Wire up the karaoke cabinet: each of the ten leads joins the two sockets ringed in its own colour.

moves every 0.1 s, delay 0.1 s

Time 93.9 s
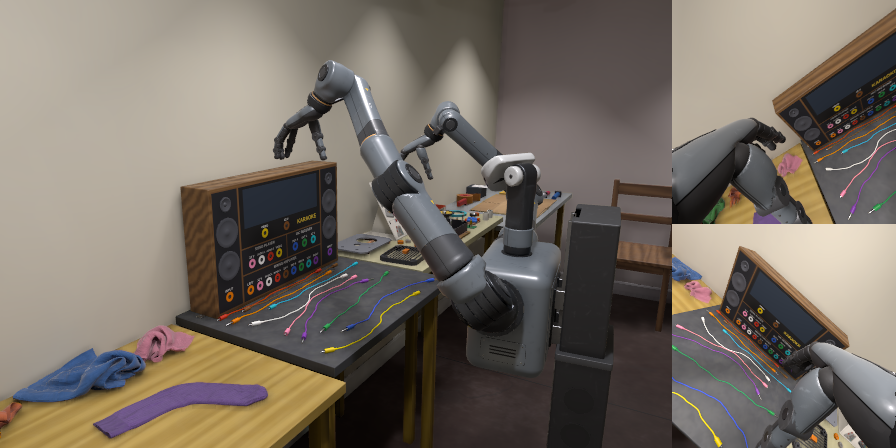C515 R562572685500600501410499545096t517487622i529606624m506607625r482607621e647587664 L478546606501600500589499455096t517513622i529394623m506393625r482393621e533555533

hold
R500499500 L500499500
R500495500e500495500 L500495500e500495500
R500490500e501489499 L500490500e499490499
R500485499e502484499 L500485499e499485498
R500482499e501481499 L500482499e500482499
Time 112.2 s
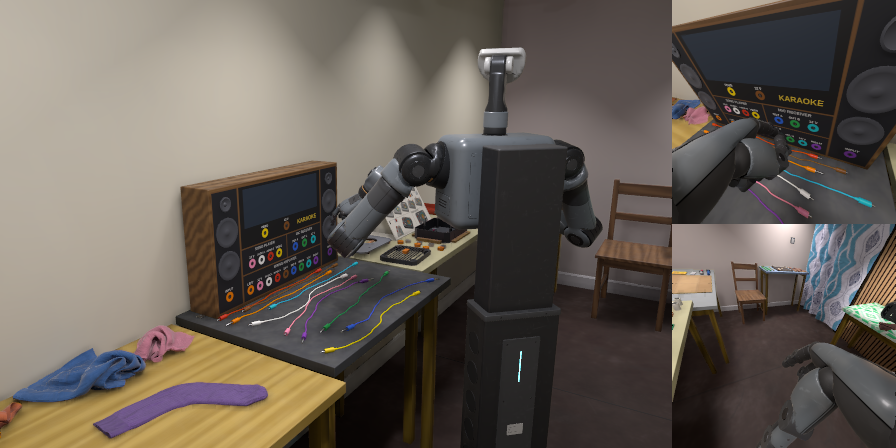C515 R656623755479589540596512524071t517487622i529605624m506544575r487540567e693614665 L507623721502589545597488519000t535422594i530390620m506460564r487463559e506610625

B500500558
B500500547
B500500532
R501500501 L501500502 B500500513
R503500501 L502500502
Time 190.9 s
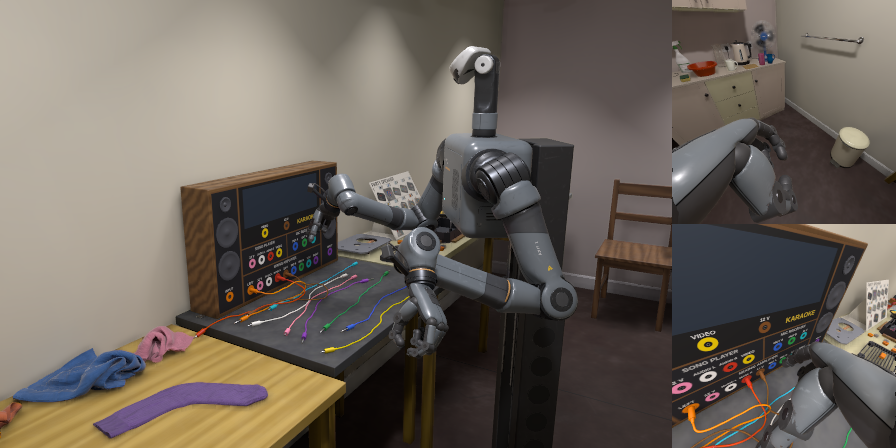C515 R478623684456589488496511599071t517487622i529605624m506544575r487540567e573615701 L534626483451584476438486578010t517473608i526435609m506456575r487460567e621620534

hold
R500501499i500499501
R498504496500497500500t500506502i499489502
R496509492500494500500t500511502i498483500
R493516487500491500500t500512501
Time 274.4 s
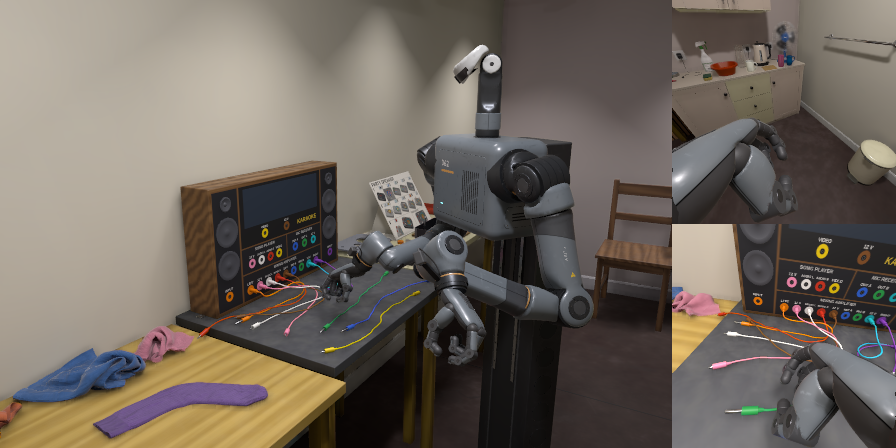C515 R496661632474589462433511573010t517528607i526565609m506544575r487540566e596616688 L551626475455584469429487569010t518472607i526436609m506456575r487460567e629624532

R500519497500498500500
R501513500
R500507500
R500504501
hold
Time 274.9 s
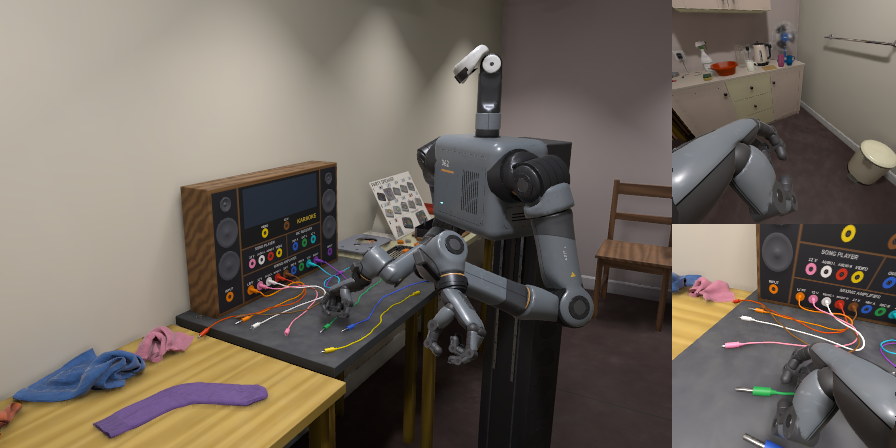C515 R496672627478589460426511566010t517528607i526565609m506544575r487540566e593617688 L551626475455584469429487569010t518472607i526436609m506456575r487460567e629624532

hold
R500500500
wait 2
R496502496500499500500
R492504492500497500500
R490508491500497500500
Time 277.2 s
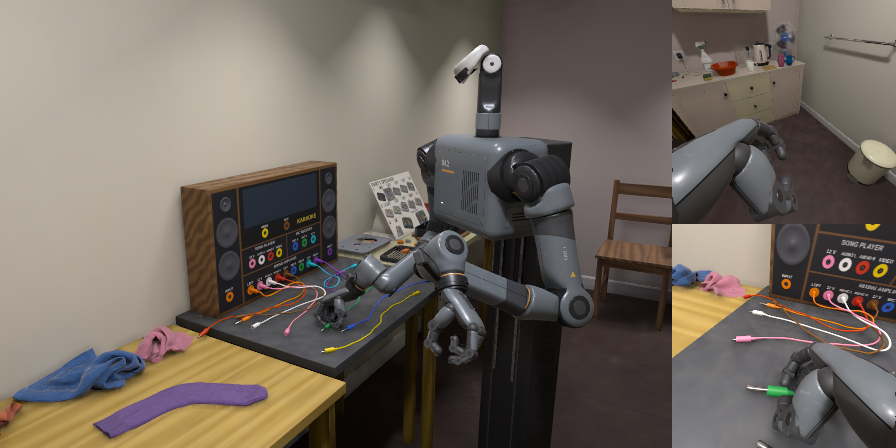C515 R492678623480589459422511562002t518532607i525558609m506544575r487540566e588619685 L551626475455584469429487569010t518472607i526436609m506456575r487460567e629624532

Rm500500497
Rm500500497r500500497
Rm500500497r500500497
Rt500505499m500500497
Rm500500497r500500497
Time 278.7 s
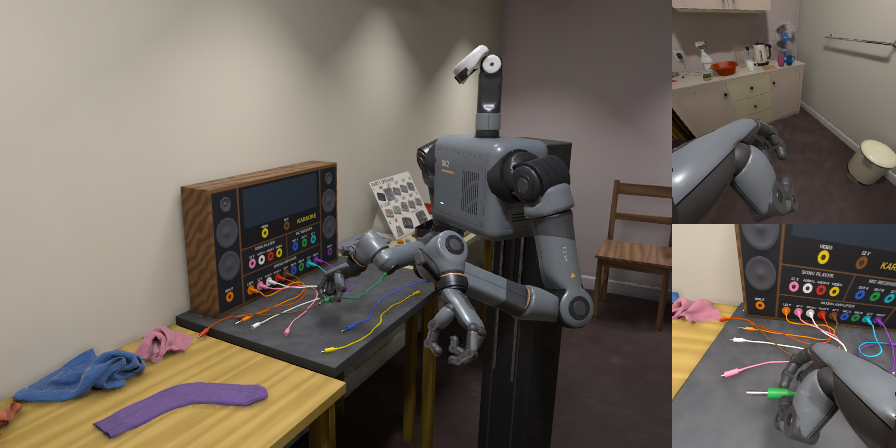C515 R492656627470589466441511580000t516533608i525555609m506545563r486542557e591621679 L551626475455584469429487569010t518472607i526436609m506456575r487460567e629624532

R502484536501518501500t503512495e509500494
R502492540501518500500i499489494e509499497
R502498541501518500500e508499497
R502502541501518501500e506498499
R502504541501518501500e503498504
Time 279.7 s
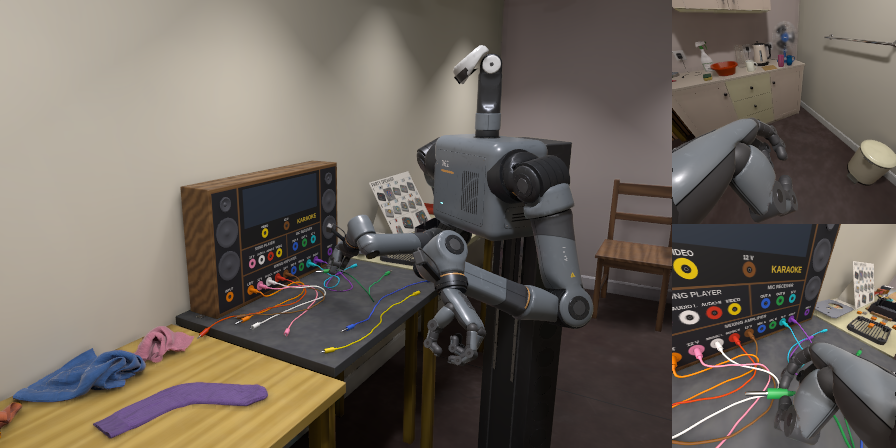C515 R493650668454589493502508600000t516533608i525555609m506545563r486543556e596620678 L551626475455584469429487569010t518472607i526436609m506456575r487460567e629624532

R502503541501518500500e493504495
R501503541501518500500t502506497e490502502
R501504540501518500500e487502505
R499505541502518500500e485503502
R498507540502518499500e482504499
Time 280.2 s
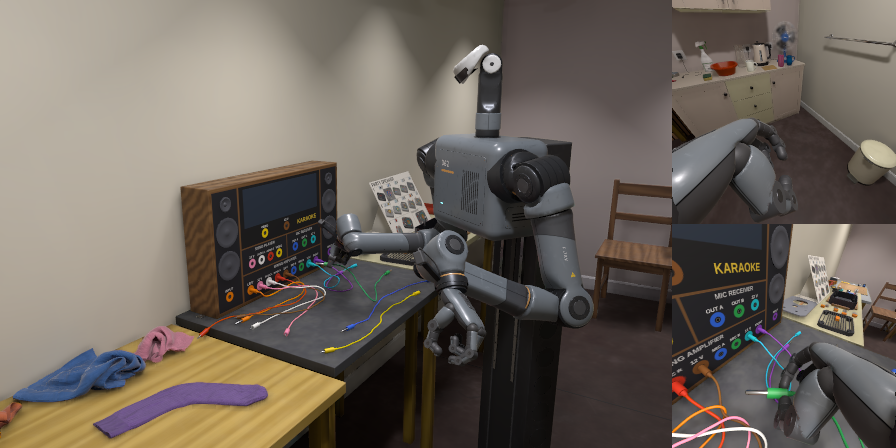C515 R493652694455589512539507592001t516533608i525556609m506545563r486543556e592622677 L551626475455584469429487569010t518472607i526436609m506456575r487460567e629624532

R495510538501518499500t502507497i500494496e478504499
R492513537501518500500t502508497i499493496e473505500
R486518532501518500500t502509496i499492495e466506495
R481522526501517500500t502510496i499491495e459506486
R478523519501514500500t503511495i499490494e459503487
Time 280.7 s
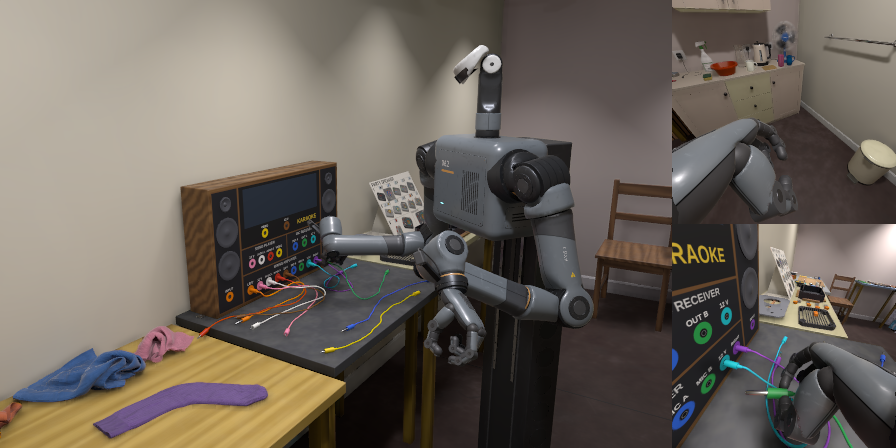C515 R489659715463589528569505573000t516533608i525555609m506545563r486543556e578624676 L551626475455584469429487569010t518472607i526436609m506456575r487460567e629624532

R478522514501511499500t503512495
R483514511501506500500
R488507508
R493503505500500500500t503510496i499491495
R496500503t503506498i500494497
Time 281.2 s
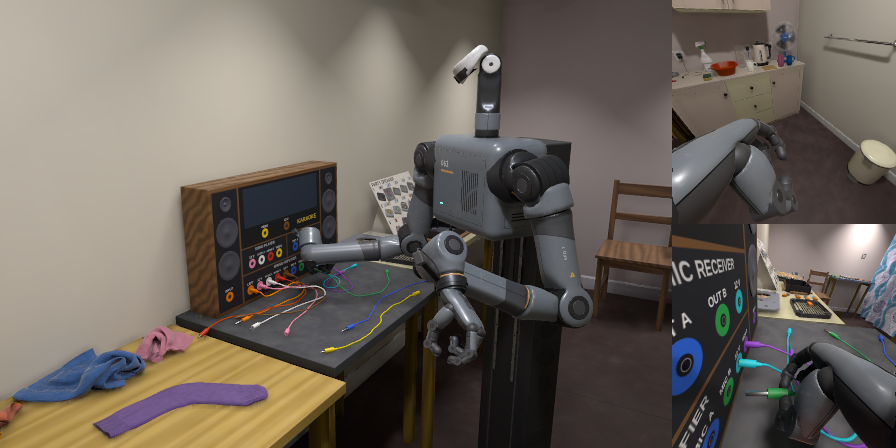C515 R479669723469588535580504560000t515534607i525555609m506545563r486543556e561624673 L550626475455584469429487569010t518472607i526436609m506456575r487460567e629624532

R498500501t503505498i500495497
hold
R499500500
hold
hold
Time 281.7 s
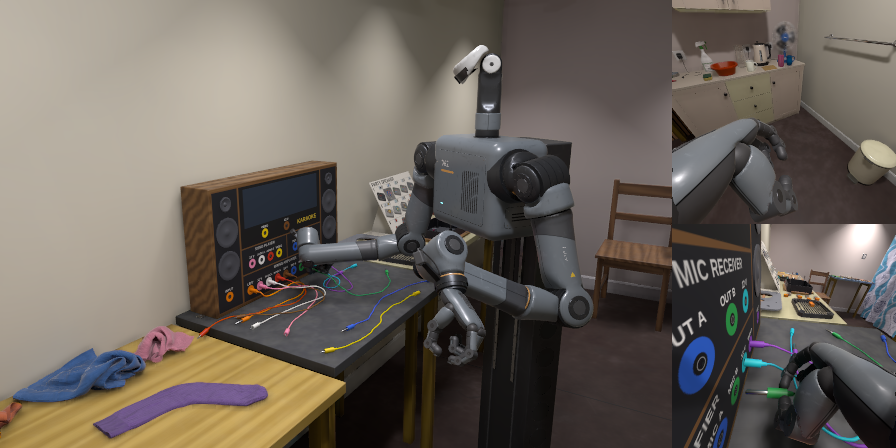C515 R478669724469589535580504560001t516533608i525556609m506545563r486543556e559624673 L551626475455584469429487569010t518472607i526436609m506456575r487460567e629624532

hold
R499500501501500501500
R497501503502501503500
R496502504502501503500
R496501504501501502500
R496500503
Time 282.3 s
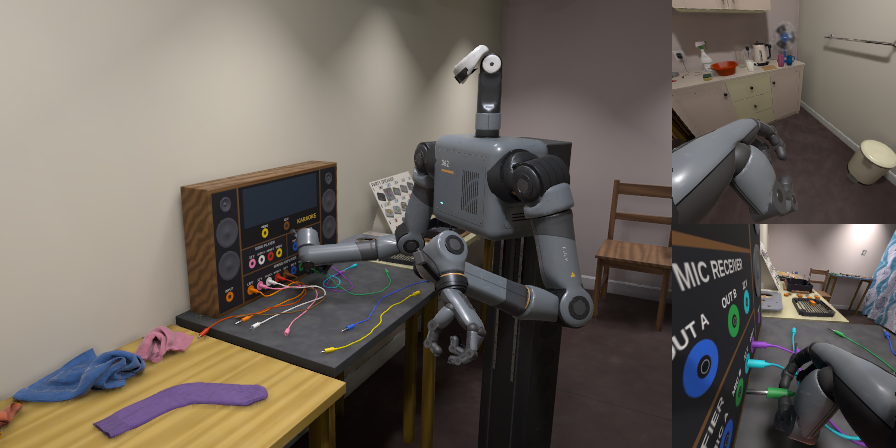C515 R477669725467587537580505559001t516533608i525556609m506545563r486543556e559624673 L551626475455584469429487569010t518472607i526436609m506456575r487460567e629624532

R496500503501500501500
R497500503
R497500502
R498498501
R498497501
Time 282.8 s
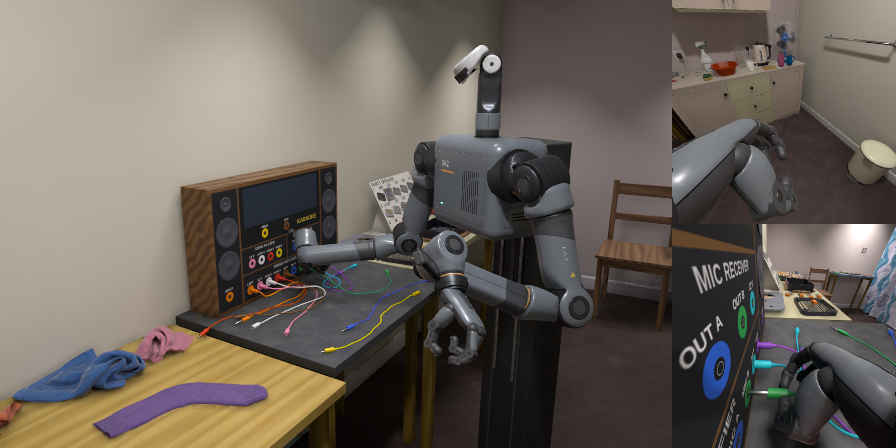C515 R475670727466586538581506559001t516533608i525556609m506545563r486543556e557623674 L551626475455584469429487569010t518472607i526436609m506456575r487460567e629624532

R498497501
R499497501
hold
R499498500
hold
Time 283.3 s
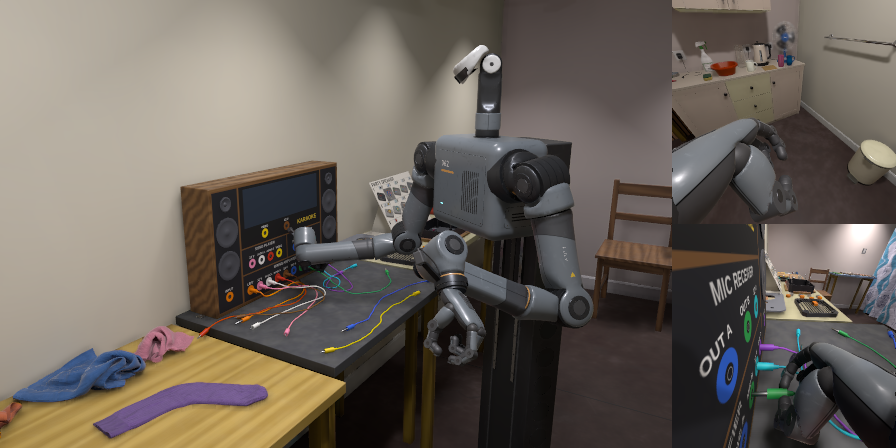C515 R474668727466586538581506559001t516533608i525556609m506545563r486543556e556623674 L551626475455584469429487569010t518472607i526436609m506456575r487460567e629624532

hold
hold
R497500502503502506500t502509496i499492496r500500501
R493501503507504512500t502511495i499490494
R491501504507504512500t503512494i499489493
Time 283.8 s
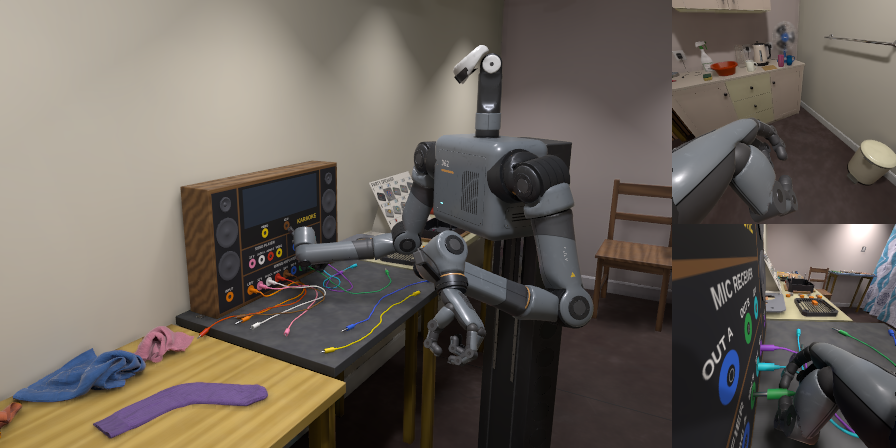C515 R473668727463584540581508558000t516533608i525556609m506545563r486543556e556623674 L551626475455584469429487569010t518472607i526436609m506456575r487460567e629624532

R489500504506504510500t504514493i499486492
R488500505t505516492i499485490r500500499
R488499506502500502500t506518491i499483488
R487499507t507519490i498481486
R487500506t508520489i498479485 L499500501
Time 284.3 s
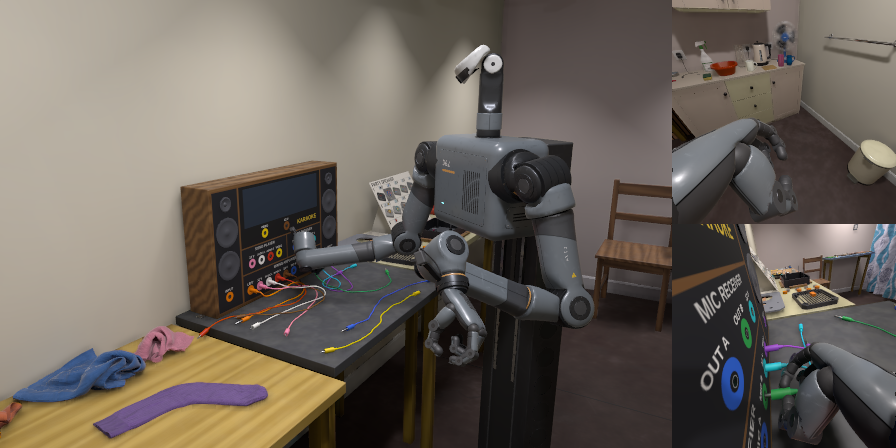C515 R469668729455575549583514554000t512536606i525556609m506545563r486543557e555623673 L551626474455584470429487569010t518472607i526436609m506456575r487460567e629624532

R490500504
R492500503 L499500500
Ri498478484
hold
hold
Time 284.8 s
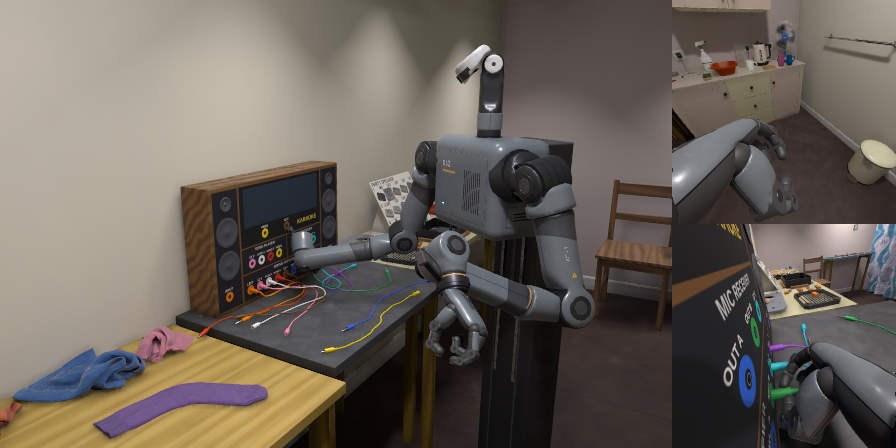C515 R468668730455575549583514554000t512537606i525556609m506545563r486543556e553622673 L551626474455584470429487569010t518472607i526436609m506456575r487460567e629624533

hold
hold
hold
hold
hold
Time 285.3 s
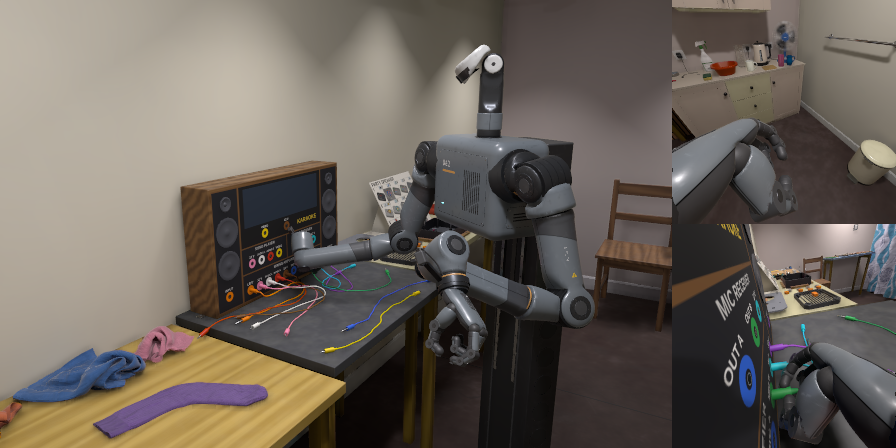C515 R468668730455575549583514554000t512537606i525556609m506545563r486543556e553622673 L551626474455584469429487569010t518472607i526436609m506456575r487460567e629624533

hold
hold
R492500503 L497500501
hold
R494500502t508519490i498479485
R499500501t507510495i499488491m500499504r500499503
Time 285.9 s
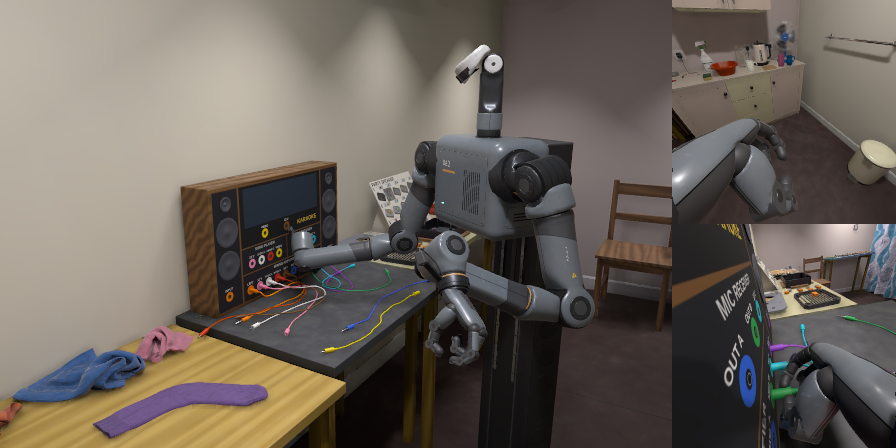C515 R468668730455575549583514554000t512537606i525556609m506545563r486543556e553622673 L551626474455584469429487569010t518472607i526436609m506456575r487460567e629624532

R502500500t505498500i500501498m500499509r500500506
Rt504492501i501508499m500501508r500498509
R500499499t504491502i501509500m500501507r500498508
R501497500t503492501i501508500m500500507r500499507
R502495500t501497501i500503501m500500506r500499505
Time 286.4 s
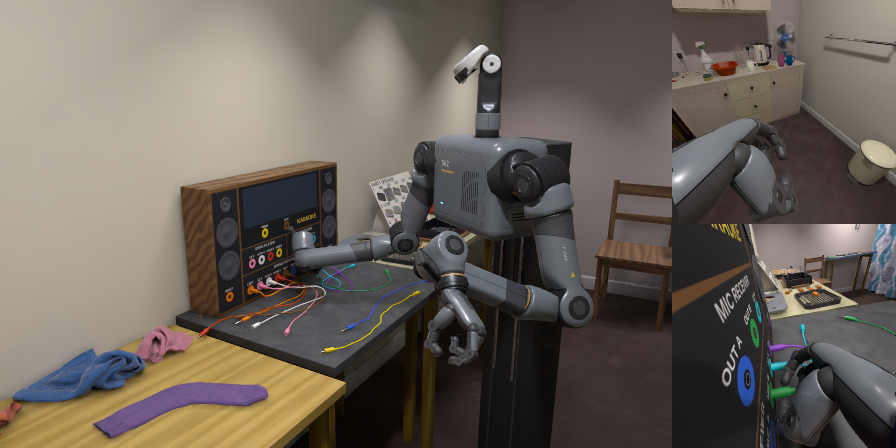C515 R468667730454574549582514555009t516529607i526564609m506544573r487540566e554623673 L551627474455584469429487569010t518472607i526436608m506456575r487460567e629624532

R504492498m500500504
R508488494499499500500t500501500i500499500m500501500r500500499e510504494
R516485489499497500500m500500498r500500497e521507490
R524483485500493499500e534507496
R531485481500489498500r500500499e546504502
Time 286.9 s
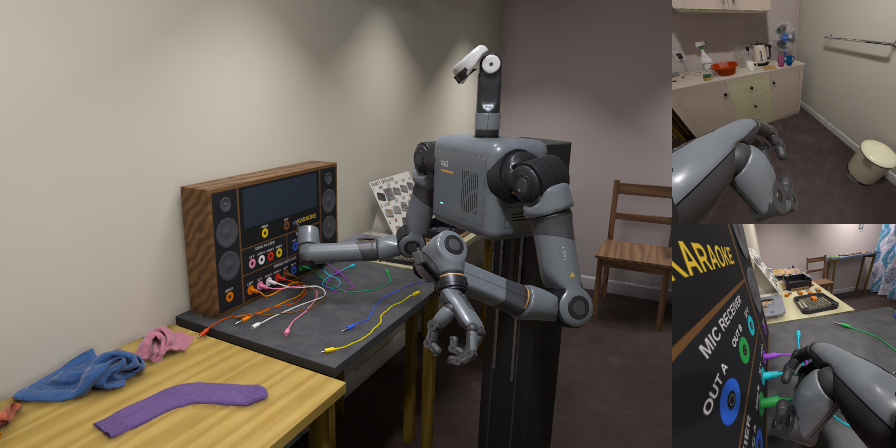C515 R473661727453575546580515558011t517528608i526565609m506544576r487540567e560624671 L550627475455584469429487569010t518472607i526436609m506456575r487460567e629624532

R532488476499485498500e551501501
R530491471500484497500e549499497
R526493467501484496500e544496496
R522495464502484496500e540493502
R518497462503484496500e534489512
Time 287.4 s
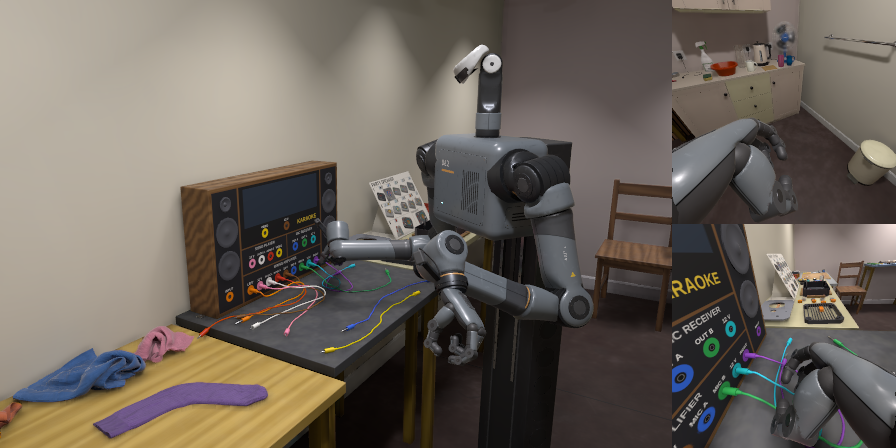C515 R490655711446578532561510578010t517528608i526565609m506544576r487540567e586625671 L551626475455584469429487569010t518472607i526436609m506456575r487460567e629624532

R515500460503483496500e527487519
R514501460502483496500e523488515
R513502460502484496500e520490508
R511502459502484497500e517491505
R510501458501483497500e515492505
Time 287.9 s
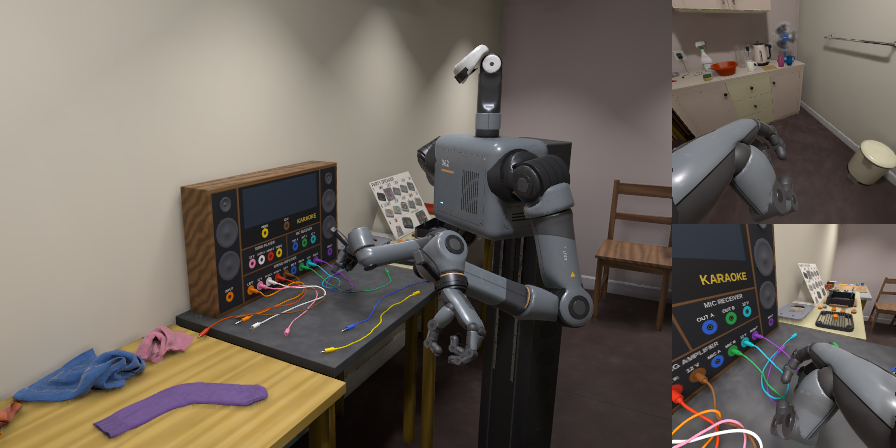C515 R498655688444580519534501594010t517528608i526565609m506544576r487540567e601619677 L551626475455584469429487569010t518472607i526436609m506456575r487460567e629624532

R511501459500483497500e513492506
R511501459499482497500e512492507
R511502459498482497500e512493502
R511502459498482497500e511493500
R510501458497482497500e508494502 L500500500
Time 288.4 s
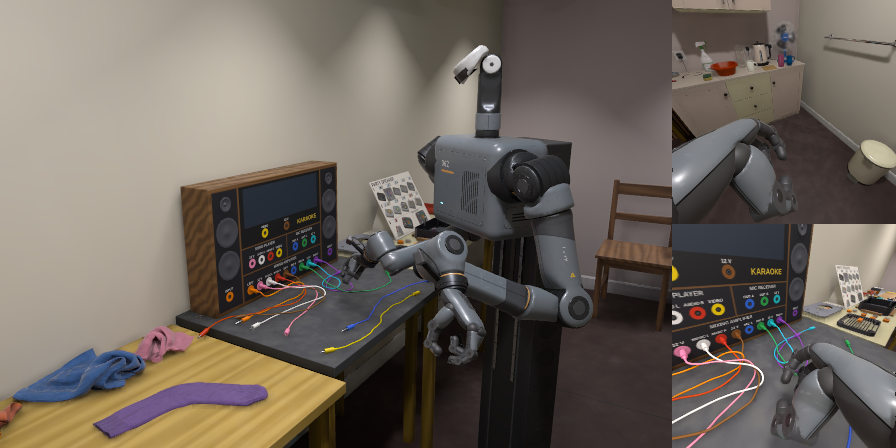C515 R505656664445584500501501600010t517528608i526565609m506544576r487540567e609614680 L551626475455584469429487569010t518472607i526436609m506456575r487460567e629624532

R510501459496483496500e504495505
R510502460496483495500e501497506
R510503460496483495500e498499505
R510505460497483496500e496500505
R509509461498482496500
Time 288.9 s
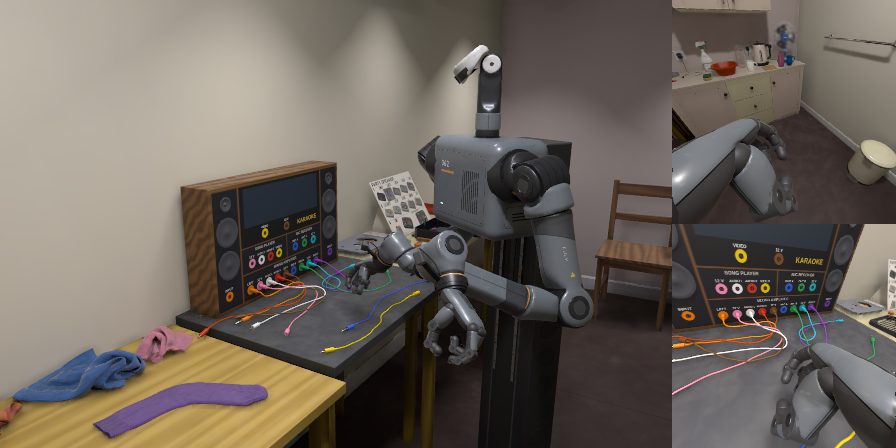C515 R511658640456587478469508595010t517528608i526565609m506544576r487540567e610612681 L551626475455584469429487569010t518472607i526436609m506456575r487460567e629624533

R508515465499483496500
R507521472499485496500
R505524481499488497500
R503522491
R501517498e495502502
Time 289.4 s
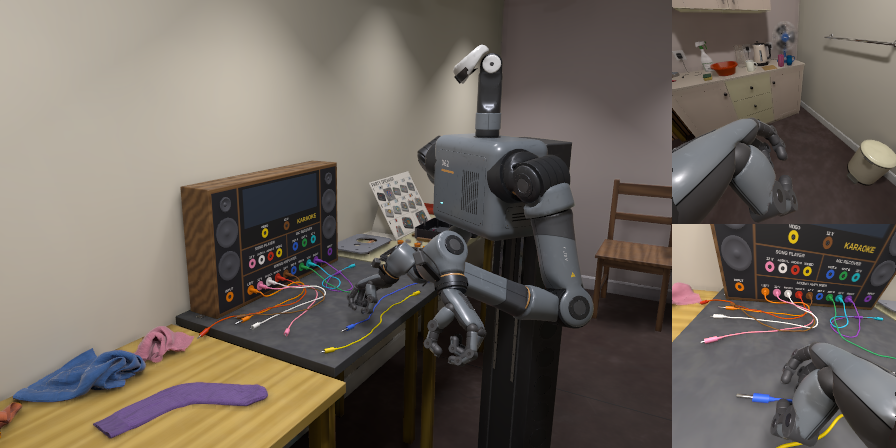C515 R515668625469589467446512583010t517528608i526565609m506544576r487540567e607614683 L551627475455584469429487569010t518472607i526436609m506456575r487460567e629624533

R500511500
R500506500
R500502500
R500501500
hold
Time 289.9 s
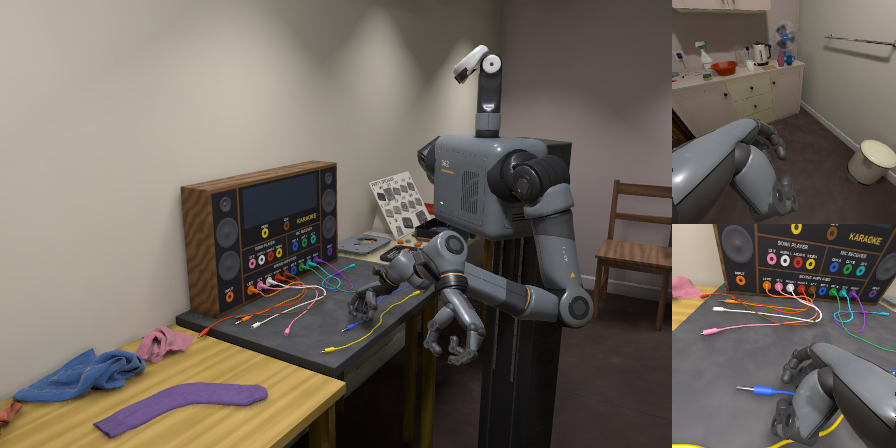C515 R515672624469589467446512583010t517528608i526565609m506544576r487540567e605614683 L551626475455584469429487569010t518472607i526436609m506456575r487460567e629624533

hold
R495502498500499500500
R490505495
R488508494
R489511495500499500500
R493512497
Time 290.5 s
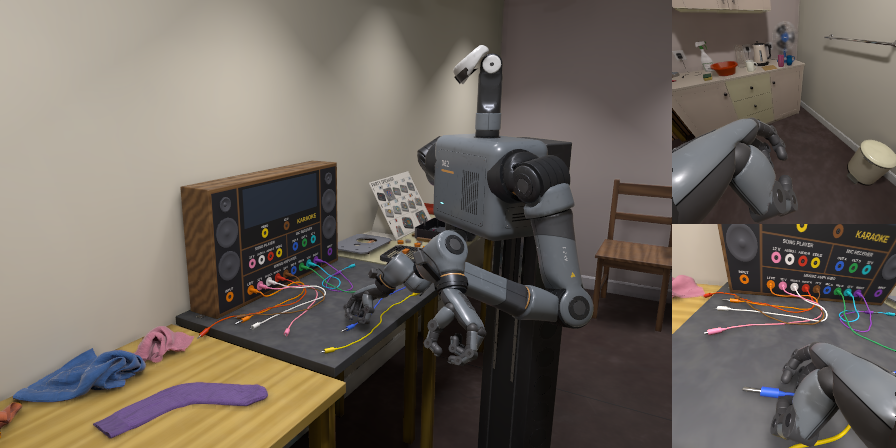C515 R513674623469589466445512582010t517528608i526565609m506544576r487540567e602617681 L551626475455584469429487569010t518472607i526436609m506456575r487460567e629624532

R498512499
R500507500
hold
Rt500504500i500496501
hold
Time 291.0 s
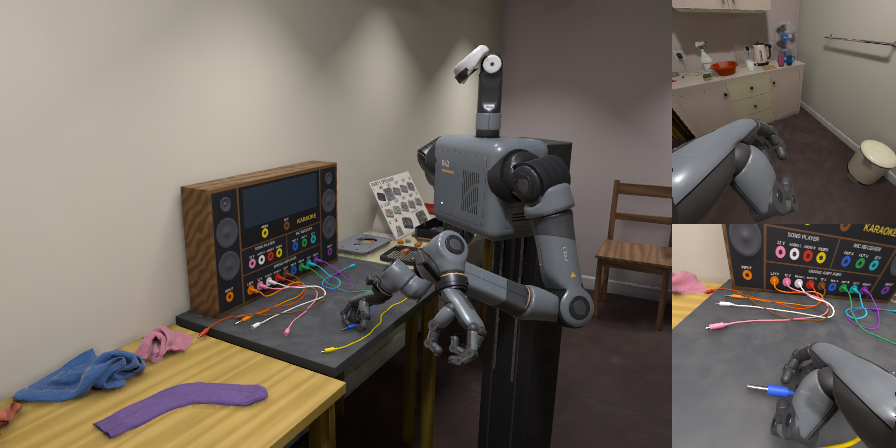C515 R510679622469589466444512582010t518528607i526565608m506544576r487540567e600618680 L551626475455584469429487569010t518472607i526436609m506456575r487460567e629624532

Ri500496500
Rt500502500i500495500
hold
Rt499502500i499496500
Rt499498500i500500501
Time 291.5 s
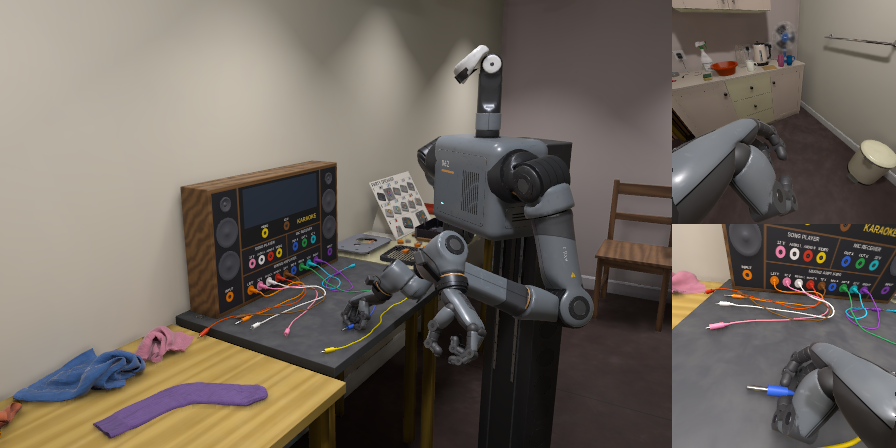C515 R510679622469589466444512582003t518532607i525559608m506544576r487540567e600618680 L551627475455584469429487569010t518472607i526436609m506456575r487460567e629624532

Rt500501499i500498499m500500499r500500499
Rt500504499i500496498m500499497r500500497
Rt500506498i499495497
Rm500500497r500500497
Ri499495498m500500497r500500497
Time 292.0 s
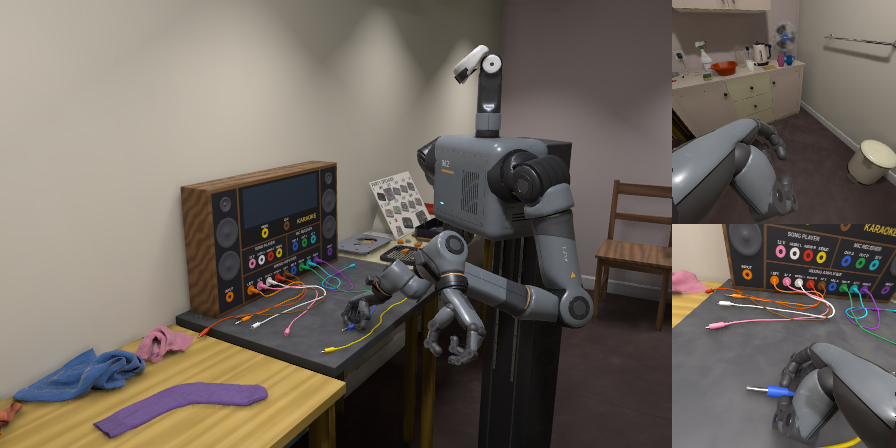C515 R510679622469589466444512582001t518532607i525557608m506543573r487540565e600618680 L551626475455584469429487569010t518472607i526436609m506456575r487460567e629624532

Rm500500497r500500497
Rm500500497r500500497
Rm500500497r500500497
R501499500t501509497i499492496m500500497
R501493500t501511496i499490495m500500497r500501498
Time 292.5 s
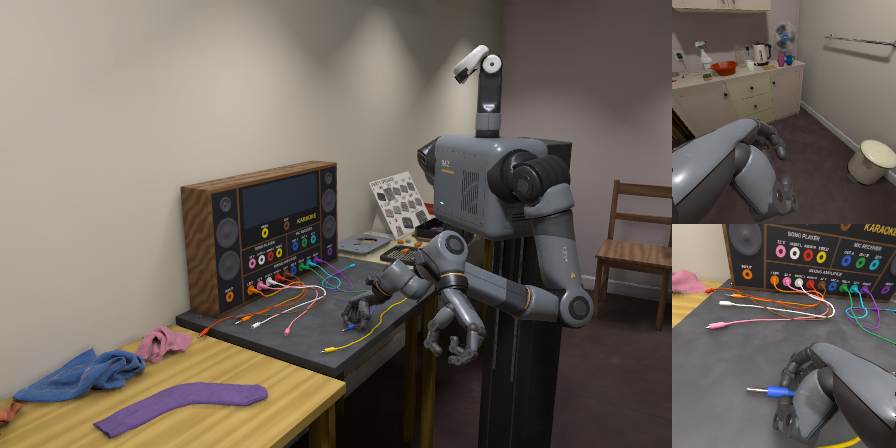C515 R510679622469589466444512582001t518533606i525556608m506544569r487540560e600618680 L551626475455584469429487569010t518472607i526436609m506456575r487460567e629624532

R500483500500502500500t501509497i499492496m500500497r500501498e501499501
R500474500499505499500t502506499i500495498m500500497
R499467502499510498500t502505499m500501498r500501498
R498462506498514498500e504503485
R497462514497516497500t502507497i500494497r500501499e496503495
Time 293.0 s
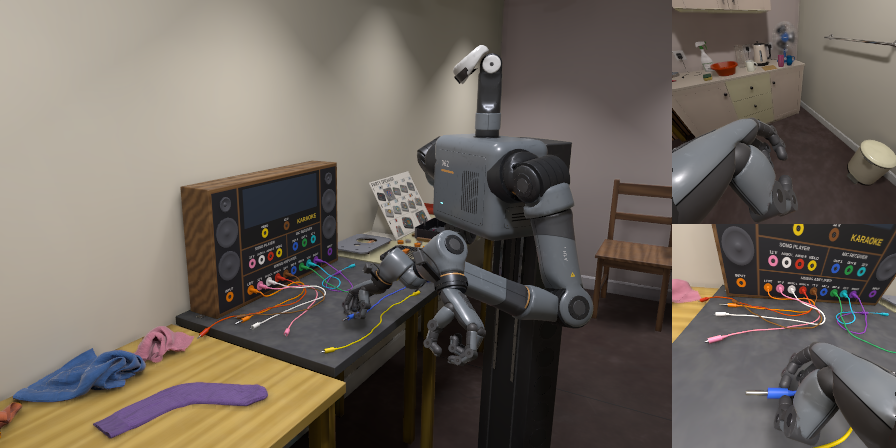C515 R510668622468589468451514586000t516533607i525556609m506544564r487541557e602618678 L551626475455584469429487569010t518472607i526436609m506456575r487460567e629624532

R494467522496516496500t502508497i499493497r500501500e494503497
R491475530495516496500t502509496i499492496e499503495
R491484536494517496500t502508497i499493496e497501502
R490491539494517497500t502505498i500495497e495500507
R489496540493516497500e499500502
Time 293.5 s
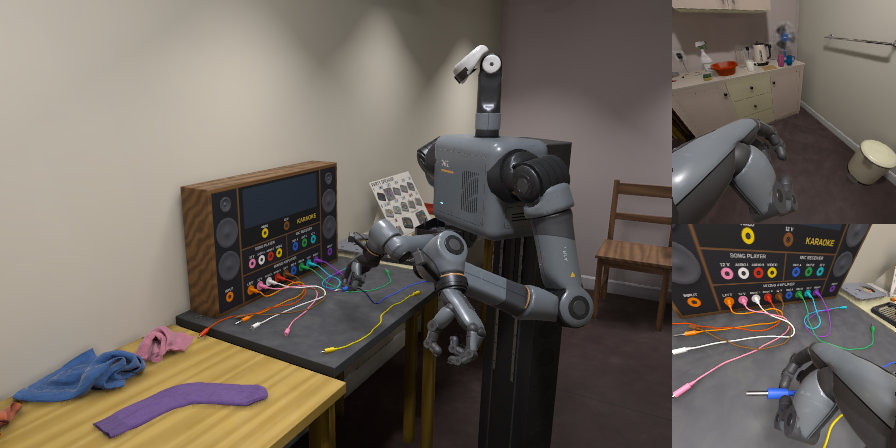C515 R507653633465589470477523595000t516533607i525556609m506545564r486543557e601619676 L551627475455584469429487569010t518472607i526436609m506456575r487460567e629624533

R489500541493516497500t502506498e499500502
R489502542494517498500e495499507
R488503542495517499500t502507497i499493496e494500505
R489503542496517499500t502508497i499492496e495503498
R489502542497517499500t502510496i499491495e493505492
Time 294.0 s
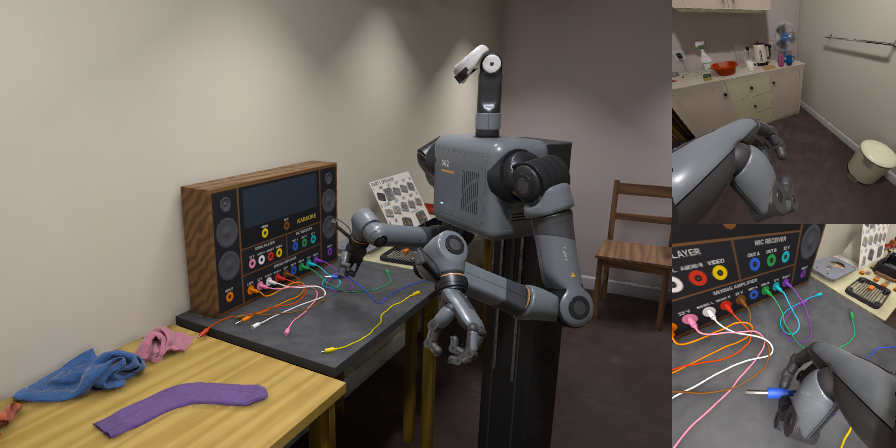C515 R500652656460587470509536593001t516533608i525556609m506545564r486543557e599619678 L551626475455584469429487569010t518472607i526436609m506456575r487460567e629624533

R489502542497517500500t502511495e490507488
R488503541499516500500t503512495i499490494
R488504541500516500500
R487505542501517500500
R486506541501517499500e476505502
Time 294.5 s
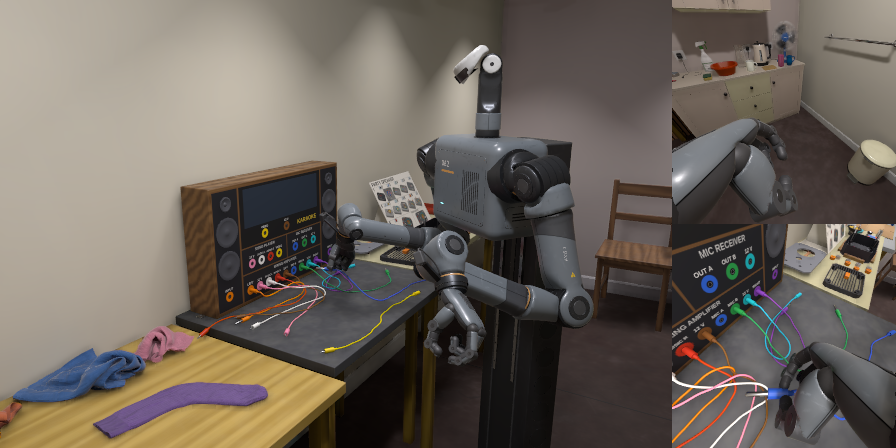C515 R493653679452586479538541583000t515534607i525555609m506545564r486543557e593622674 L551627475455584469429487569010t518472607i526436608m506456575r487460567e629624533

R484508538502517499500e473504505
R482512536502517499500e471503504
R480516532501516499500
R478521527501515500500
R478522522501513500500
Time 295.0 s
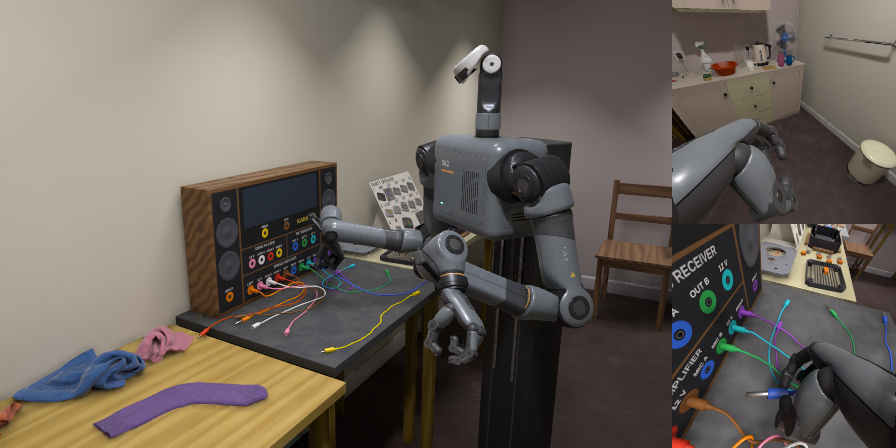C515 R483659703450587498565539565000t515534607i525555609m506545564r486543557e577625675 L551626475455584469429487569010t518472607i526436609m506456575r487460567e629624533

R479520517501511500500
R482515511500507500500
R487510508
R492504506
R495501503501500501500t503509496i499491495
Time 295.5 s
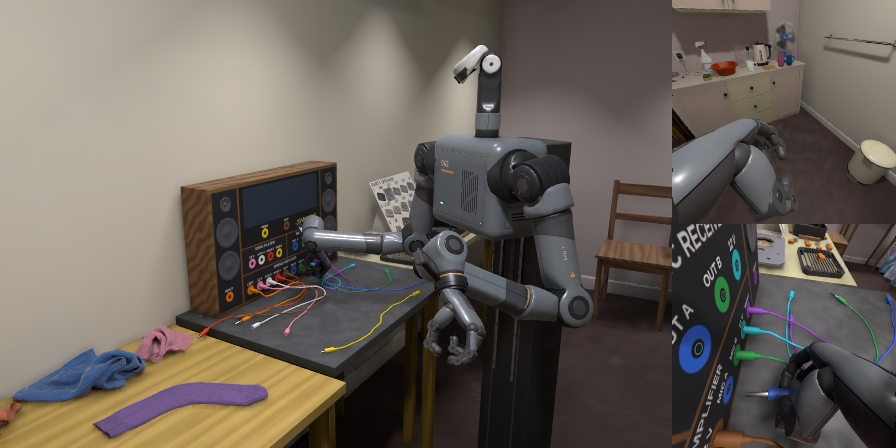C515 R473669712451587506575539553000t515534607i525555609m506545564r486543557e563624674 L550626475455584469429487569010t518472607i526436609m506456575r487460567e629624533

R497500501t503506498i499494497m500501499
R499500501t503505498i500495497
hold
R500500500
hold
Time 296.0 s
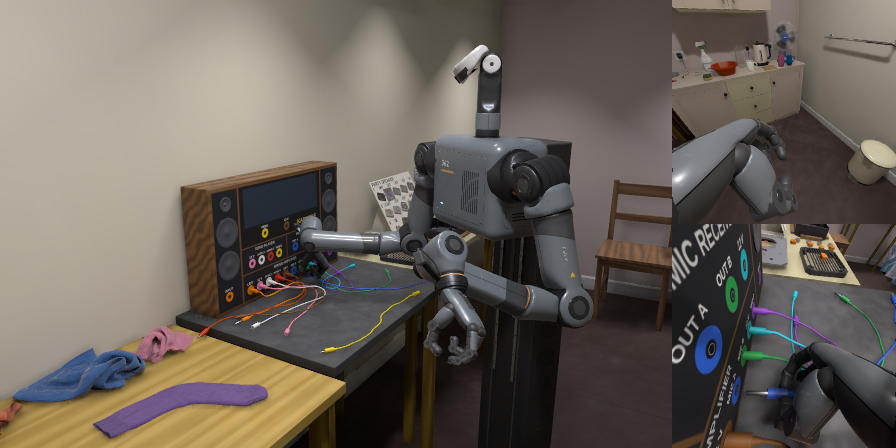C515 R471670713450586507575539553001t516533608i525556609m506546563r486543557e562624675 L551627475455584469429487569010t518472607i526436609m506456575r487460567e629624533

hold
hold
R497501502501503502500
R495501504502506503500
R494501504501504502500
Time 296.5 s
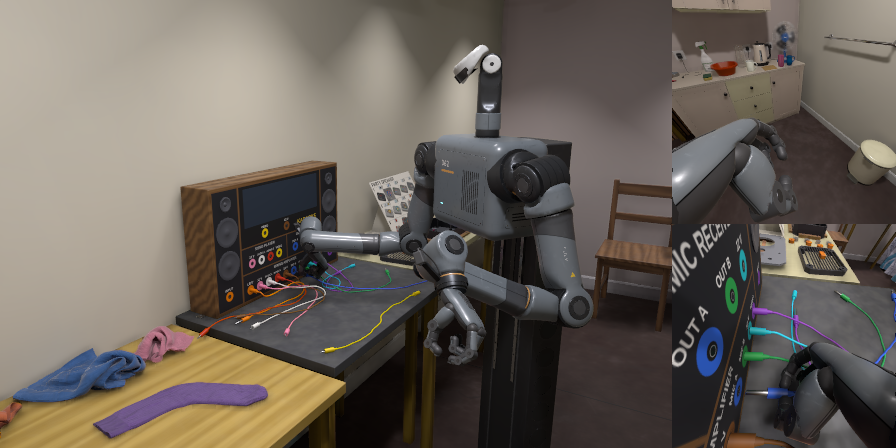C515 R470670714449585509576540551001t516533608i525556609m506546563r486543557e562624674 L551626475455584469429487569010t518472607i526436609m506456575r487460567e629624533

R495500503
R497500503e498498505
R498500502
R498498502
R498497502
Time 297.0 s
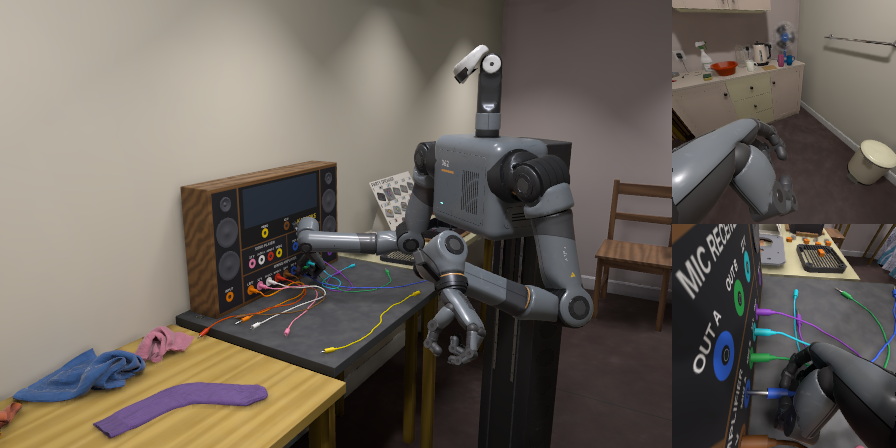C515 R467670715448585511577541550001t516533608i525556609m506546563r486543557e559623675 L551626475455584469429487569010t518472607i526436609m506456575r487460567e629624533

R499496502
R499496502
hold
R500498501
hold
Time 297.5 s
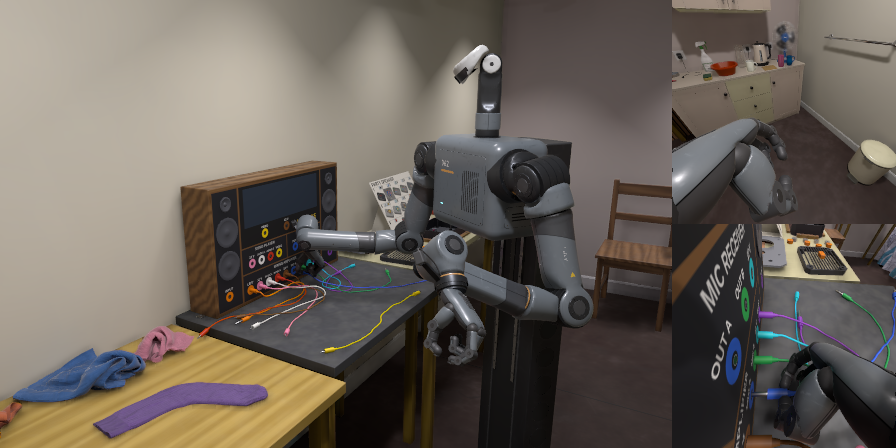C515 R467668716448585511577541550001t516533608i525556609m506546563r486543557e558623676 L551626475455584469429487569010t518472607i526436609m506456575r487460567e629624533

hold
R500500500
hold
R499500500501501501500t502507497i500493497m500499501
R496500502503504505500t502511495i499490495
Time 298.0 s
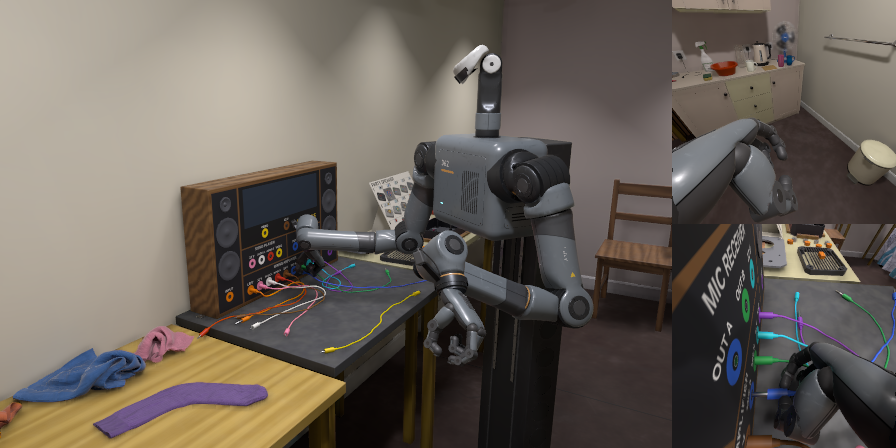C515 R467668716448585511577541550001t516533608i525556609m506546563r486543557e558623676 L551626475455584469429487569010t518472607i526436609m506456575r487460567e629624533

R493500503505506509500i499490494e501503490
R491500503506506509500t503512495i499490494e498504485
R489500504505505508500t504513494i499488493e494503484
R489500505t505515493i499486491e491501488
R488500506t506517491i499484489e489499494
